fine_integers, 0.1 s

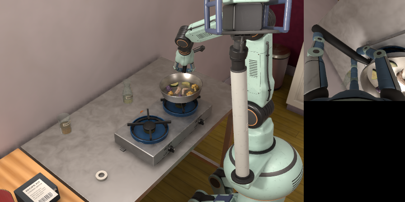R 386 -95 193, 21 -36 -91, -47 78 -42, 63, tips 0 -88 145, 13 7 143, -14 7 144. Base. Camera -436 1124 1137, 51 -60 -62, -77 -64 -1
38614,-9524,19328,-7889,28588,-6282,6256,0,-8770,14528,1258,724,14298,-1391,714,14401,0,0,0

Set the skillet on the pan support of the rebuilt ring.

38388,-9442,18318,-7915,28699,-6016,4797,0,-7716,14993,-178,-32,13308,33,-41,13466,-2,6,-1
